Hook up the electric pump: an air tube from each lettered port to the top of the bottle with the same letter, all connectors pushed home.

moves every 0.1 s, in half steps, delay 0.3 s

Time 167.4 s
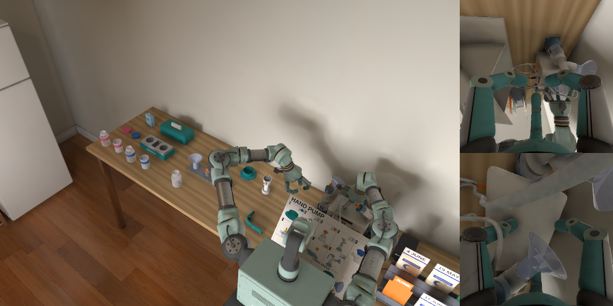C541 R656834536502596527577481561068t500457645i536521643m464520644e651776449 L591811539552585490512505599031t500524633i520488633m480488633e495758525

Rt500496500 L481480502485502480500
Rt500497500 L489486499
Rt500498500
Rt500499500m502498499
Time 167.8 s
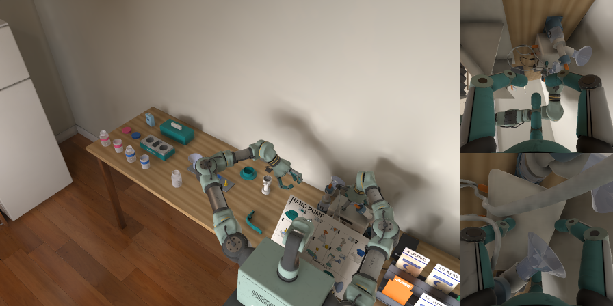C541 R656834536502596527577481561071t500453645i536521643m464521644e652775448 L585805540569569477516516597031t500524633i520488633m480488633e481768524

Rt500501500
Rt500502500
Rt500502500
Rt500503500
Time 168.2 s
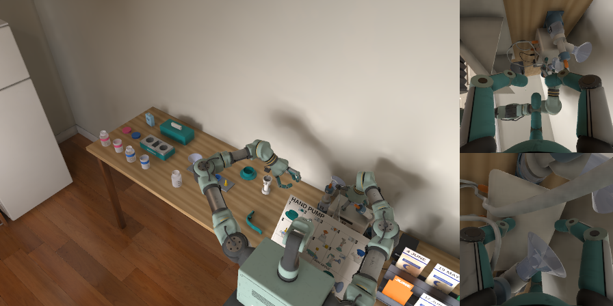C541 R656834536502596528577481561070t500454644i536521643m464521643e652775448 L584803540571566475517518597031t500524633i520488633m480488633e479770523

Rt500504499 L504498497
Rt500504499m501498500 L504498495
Rt500504499
L503498495
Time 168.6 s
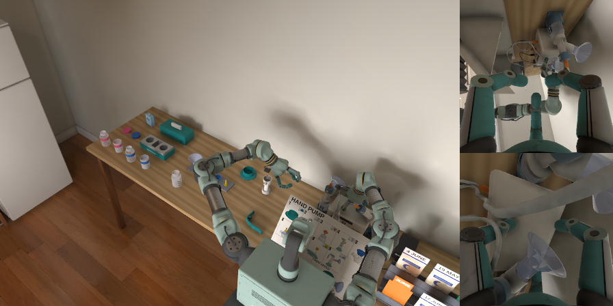C541 R655834536502596528577481561069t500455644i536521643m464521643e652775448 L584803540571566475517518597031t500524633i520488633m480488633e479770523

Rt500502500m501498500
Rt500502500
hold
Rt500504496i496497494m501499500
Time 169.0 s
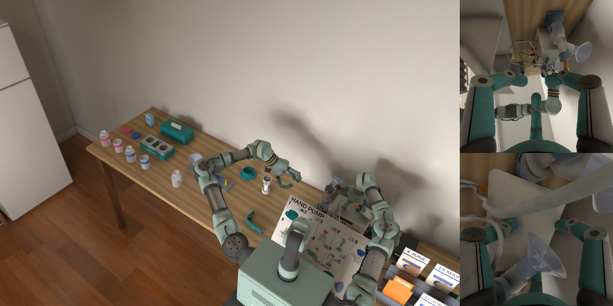C541 R656834536502596528577481561066t500459643i536521643m464521643e652775448 L585803540571566475517518597031t500524633i520488633m480488633e480770523

Rt500504494
Rt500504494i496497494m500499500
Rt500502496i496498494m500499500
Ri496498495
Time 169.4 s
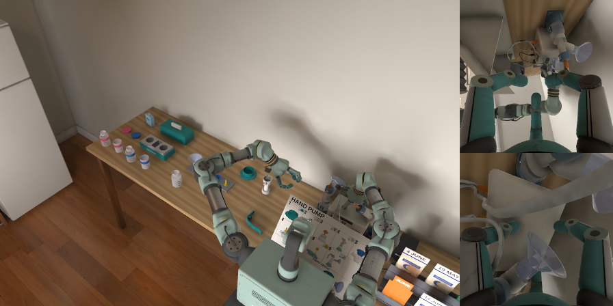C541 R656834536502596528577480561062t500462641i533519640m464521643e652775448 L585804540571566475517518597031t500524633i520488633m480488633e480770523

Rt500501499i496498497
Rt500501498i496498499
Rt500502498i496498500
Rt500502498i495497500
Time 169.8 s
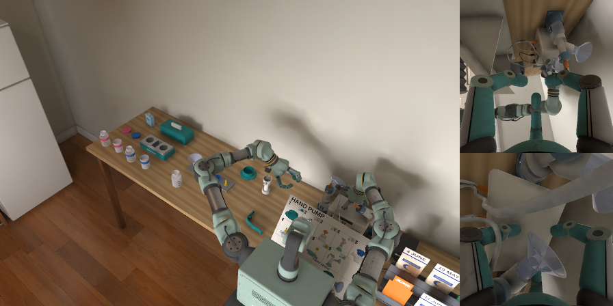C541 R656834536502596528577480561056t500465636i528516633m464521643e652775448 L585804540571566475517518597031t500524633i520488633m480488633e480770523

Rt500503499i496497500
Rt500502499i495497500
Ri495497500
Rt500501500i495497500
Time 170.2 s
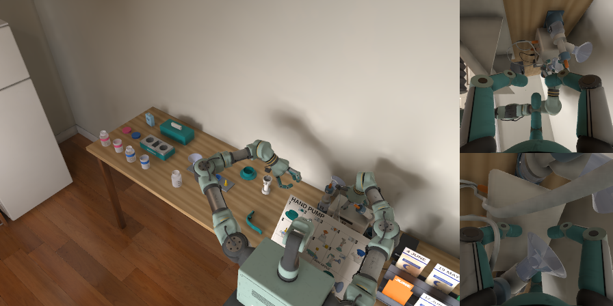C541 R656834536502596528577480561051t500467633i523513633m464521643e652775448 L585804540571566475517518597031t500524633i520488633m480488633e480770523

Ri495497500
Rt500497503i495497500
Ri495497500
Ri495497500
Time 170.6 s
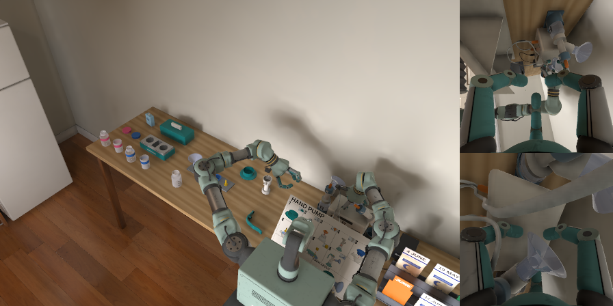C541 R656834536502596528577480561046t500469633i517510633m464521643e652775448 L585804540571566475517518597031t500524633i520488633m480488633e480770523

Ri495497499
Ri495497500
Ri495497500
Ri496498500
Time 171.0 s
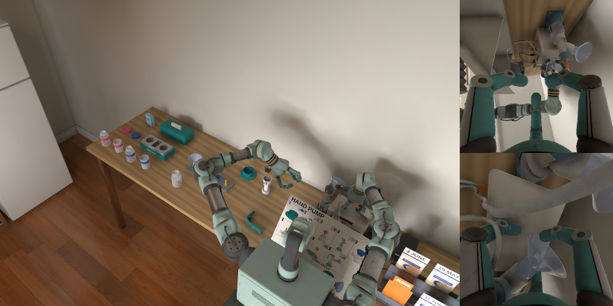C541 R656834536502596528577480561043t500466636i512507633m464521643e652775448 L585804540571566475517518597031t500524633i520488633m480488633e480770523

Ri495497500
Ri495497500
Ri495497500
Rt500503497i499499498m503498499
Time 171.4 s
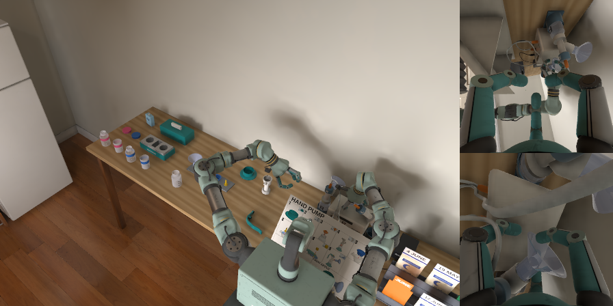C541 R656834536502596528577480561039t500465636i506503633m464521643e652775448 L585804540571566475517518597031t500524633i520488633m480488633e480770523

Rt500506496i497498496m507496498
Rt500507496i496498496m509494497
hold
Rt500502499
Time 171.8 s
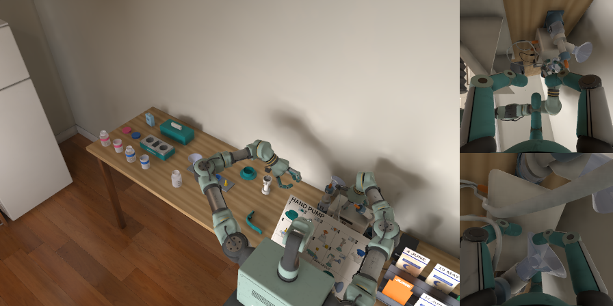C541 R656834536502596528577480561034t500467634i502501632m465521643e652775448 L585804540571566475517518597031t500524633i520488633m480488633e480770523

Rt500503500i497498499m507495495
Rm507495494
Rt500503499i497498499
Rt500503499m507496494
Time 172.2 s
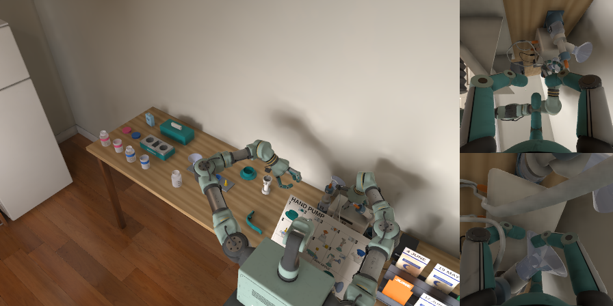C541 R656834536502596528577481561028t500473631i498499629m469519642e652775448 L585804540571566475517518597031t500524633i520488633m480488633e480770523

Rt500502500i499500501m505498495
R500496496
Rt500502500m505497495
Rt500502500
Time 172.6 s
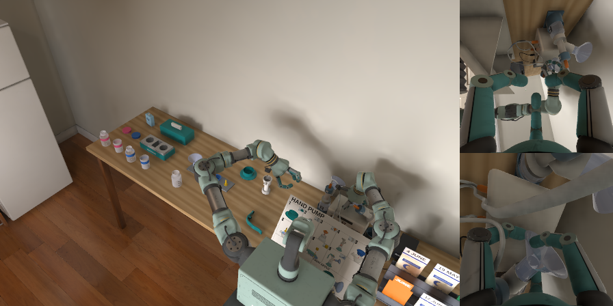C541 R656834536502596528577481561026t500475631i497498629m470517638e652775448 L585804540571566475517518597031t500524633i520488633m480488633e480770523

hold
Rt500502500
hold
Rm506497496
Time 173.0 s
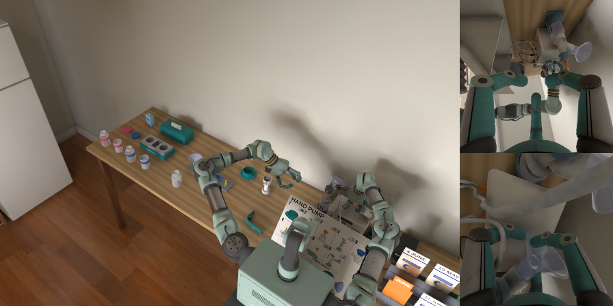C541 R656834536502596528577481561025t500476631i497500631m470517637e652775448 L585804540571566475517518597031t500524633i520488633m480488633e480770523

hold
R502496492
hold
hold
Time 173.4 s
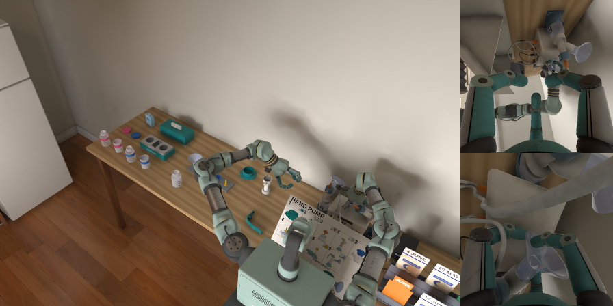C541 R656834536502596528577481561025t500476632i497500631m470517636e652776448 L585804540571566475517518597031t500524633i520488633m480488633e480770523

hold
hold
R506490496503508504500t500503499i498497498m507496495
R514482498508516506500t500504499i497496497m509495495
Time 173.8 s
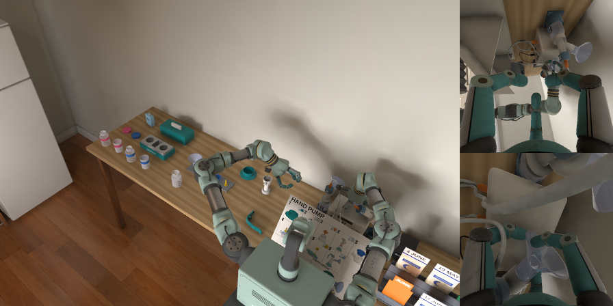C541 R656834536502596528577481561025t500476632i497500631m470517636e653775448 L585804540571566475517518597031t500524633i520488633m480488633e480770523

R527470500516528512500
R537464502522536515500m509495495
R542460500524540519500t500504498i496496496m509495494
R545462500524542519500t500505498m510494494
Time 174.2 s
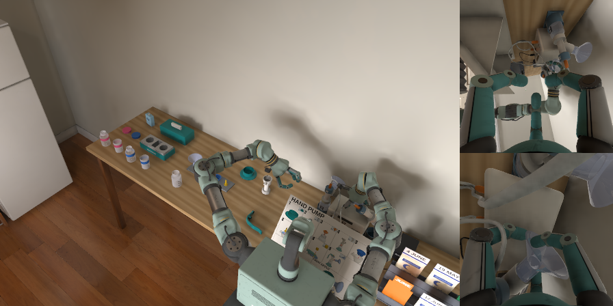C541 R657833536501595530580481556024t500477632i497500631m470517636e653775447 L585804540571566475517518597031t500524633i520488633m480488633e480770523

R546466498526542519500i495495495m511493493
R546468496527542518500t500506498m512493493
R543474494523538516500
R535478492518530513500
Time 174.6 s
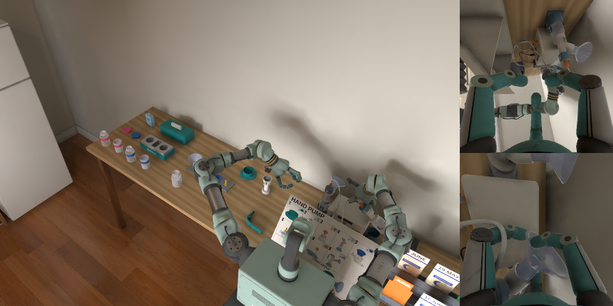C541 R664827537500590543593483534024t500477632i497500630m471517636e660775441 L585804540571566475517518597031t500524633i520488633m480488633e480770523

R521486493512520508500
hold
hold
hold
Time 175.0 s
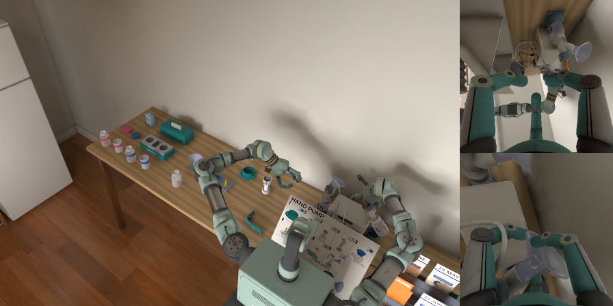C541 R672823537503584554599489512023t500477632i497500631m471517636e667776435 L585804540571566475517518597031t500524633i520488633m480488633e480770523

hold
hold
hold
R517490493507514508500
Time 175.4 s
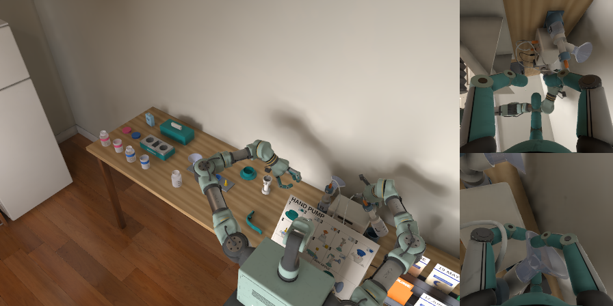C541 R672822537504583556599490509023t500477632i497500631m471517636e668776433 L585804540571566475517518597031t500524633i520488633m480488633e480770523

R535484488517528515500
R559478480529546523500
R574476471536558526500
R583478462539566530500
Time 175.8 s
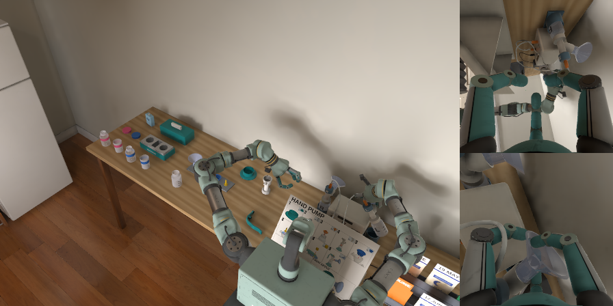C541 R673822537504582557599491505023t500477632i497500631m471517636e669776433 L585804540571566475517518597031t500524633i520488633m480488633e480770523

R584480456541570531500
R581486448542570532500
R576490444542570532500
R567494446538562527500
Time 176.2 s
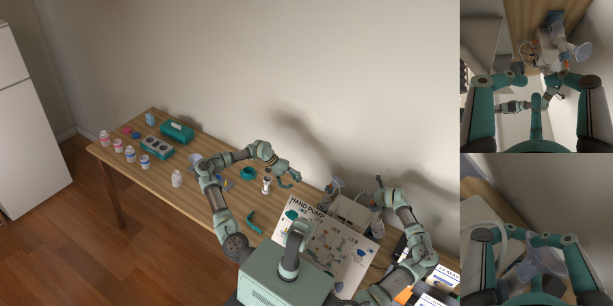C541 R686818533514571570596509473023t500477632i497500631m471517636e677779423 L585803540571566475517518597031t500524633i520488633m480488633e480770523

R555498451531552524500
R540500459523538518500
R528498469518528513500
R514500480509518509500
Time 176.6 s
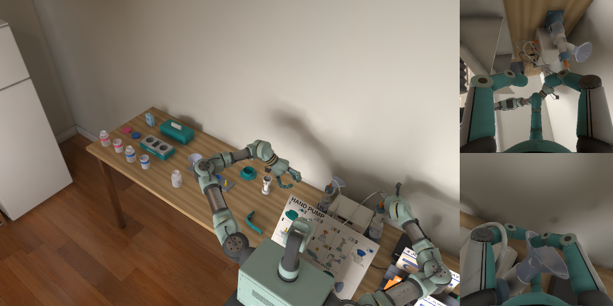C541 R699817525531557576576533444023t500477632i497500631m471517636e684785410 L585803540571566475517518597031t500524633i520488633m480488633e480770523

hold
hold
hold
hold
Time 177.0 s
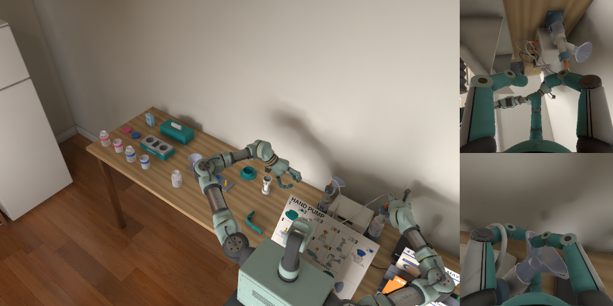C541 R704817521539552576563544436023t500477632i497500631m471517636e686789405 L585804540571566475517518597031t500524633i520488633m480488633e480770523

R500496496
hold
R500494496502500501500
R499492497504500500500
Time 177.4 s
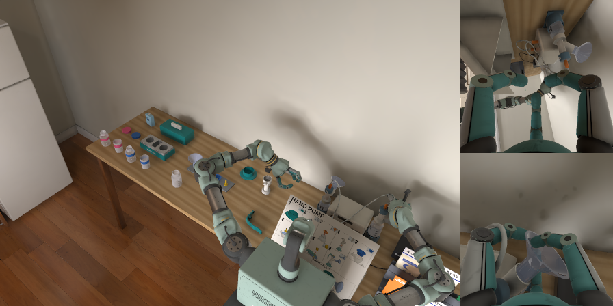C541 R704817520540553575563544436023t500477632i497500631m471517636e686789405 L585804540571566475517518597031t500524633i520488633m480488633e480770523

R499494497505500498500
R499500497
R499506497
R499510497
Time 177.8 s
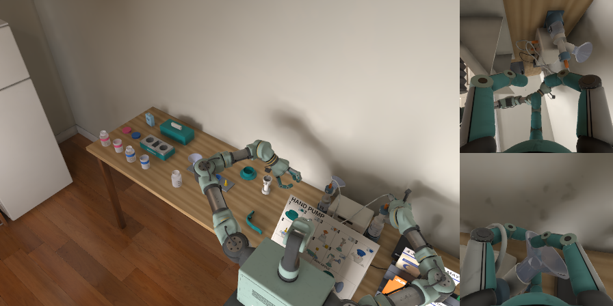C541 R704817520540552576563545437023t500477632i497500631m471517636e686789405 L585804540571566475517518597031t500524633i520488633m480488633e480770523

R499510497
R499512497
R499512497
R499512497
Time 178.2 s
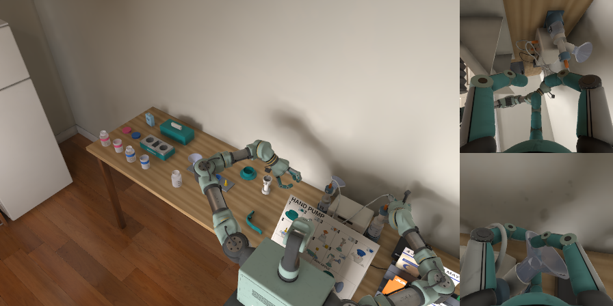C541 R704818520540550576563545437023t500477632i497500631m471517636e686791405 L585804540571566475517518597031t500524633i520488633m480488633e480770523

R499512497
R499510497
R500512496
R500512496
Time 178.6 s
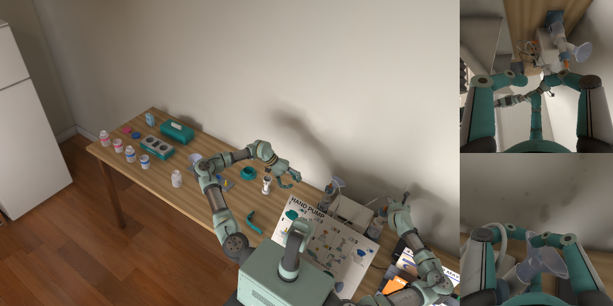C541 R704821521540550576563545437023t500477632i497500631m471517636e686792405 L585804540571566475517518597031t500524633i520488633m480488633e480770523

R500512496
R499512497
R499510497
R499512497
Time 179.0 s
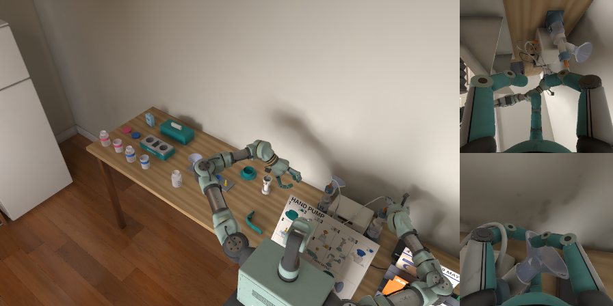C541 R704823520540550576563545437023t500477632i497500631m471517636e686794405 L585804540571566475517518597031t500524633i520488633m480488633e480770523

R499510497
R499512497
R499508497
hold
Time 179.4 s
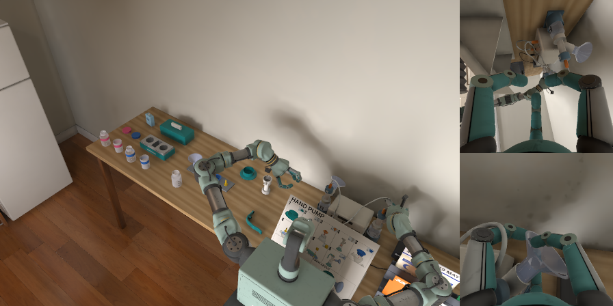C541 R704826520540550576563545437023t500477632i497500631m471517636e686795405 L585804540571566475517518597031t500524633i520488633m480488633e480770523

R499500497
hold
hold
hold
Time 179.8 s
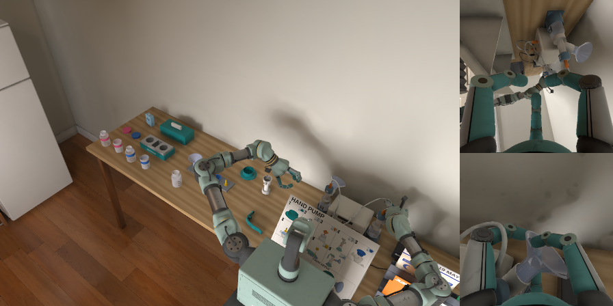C541 R704827521540550576563545437023t500477632i497500631m471517635e685797405 L585804540571566475517518597031t500524633i520488633m480488633e480770523

hold
Rt500501503i504501503m507496498
Rt500490511i524512513m499501507
Rt500482513i539521516m491505511
